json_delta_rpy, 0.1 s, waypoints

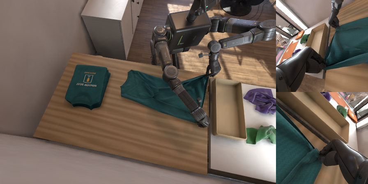R 679 -70 20, -6 -13 -99, 38 91 -14, 0, tips 14 40 124, 22 51 126, 3 49 127, -13 47 121, -27 49 109. L 384 84 133, 0 0 -100, -99 -13 0, 0, tips 16 -42 125, 22 -53 126, 2 -47 125, -13 -47 121, -27 -49 109. Base. Camera 805 -544 1070, -39 8 -92, 22 97 -1

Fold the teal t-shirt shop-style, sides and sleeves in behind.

{"right": {"position": {"x": 0.2, "y": -0.6, "z": -0.3}, "thumb": {"thumb_x": 6.1, "thumb_y": 36.4, "thumb_z": -19.9}, "index": {"index_x": -3.0, "index_y": -20.9, "index_z": -9.8}, "middle": {"middle_x": 2.3, "middle_y": -12.7, "middle_z": -7.1}, "ring": {"ring_x": 0.0, "ring_y": 0.2, "ring_z": 0.4}, "little": {"little_x": 0.1, "little_y": 0.2, "little_z": 0.0}}, "left": {"position": {"x": 3.8, "y": -6.5, "z": 15.7}, "rotation": {"roll": 0.0, "pitch": 0.1, "yaw": -2.6}, "thumb": {"thumb_x": 4.4, "thumb_y": -36.8, "thumb_z": -21.1}, "index": {"index_x": -3.9, "index_y": 24.3, "index_z": -11.4}, "middle": {"middle_x": 2.5, "middle_y": 7.3, "middle_z": -5.3}, "ring": {"ring_x": 0.0, "ring_y": 0.1, "ring_z": 0.0}, "little": {"little_x": -0.1, "little_y": 0.1, "little_z": 0.0}}, "base": {"forward": -0.2, "left": 0.0, "turn_left": 0.0}}
